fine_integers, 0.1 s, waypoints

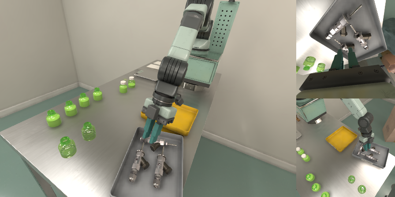R 714 22 92, 33 -7 -94, 21 98 0, 19. Camera 1015 160 439, -76 -40 -52, -50 87 7
71401,2154,9229,2994,27785,-465,1931

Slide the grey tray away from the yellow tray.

68436,2444,10249,7689,27960,-404,1931
